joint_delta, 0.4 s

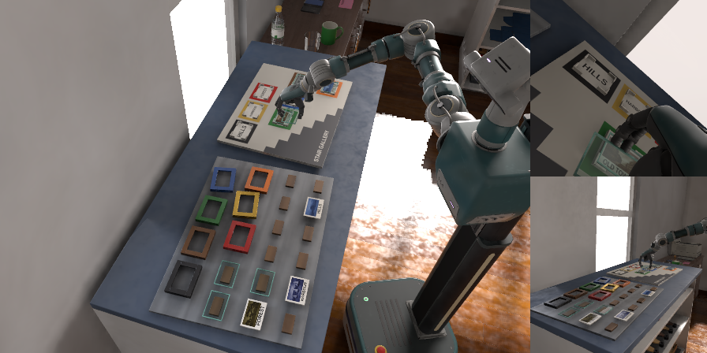R joints 51 100 -71 102 66 -42 42, 426 -549 73, -5 -2 -100, 91 -42 -4, 49, tips 14 12 125, 23 76 125, 6 76 125, -10 43 56, -22 42 51. Torso joints 714. Base. Camera 672 680 1144, -8 -65 -75, -99 11 1

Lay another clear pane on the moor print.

R513503472331694549250485t501516498i499492499m500493498r500500500l500500500 T499 B500500500
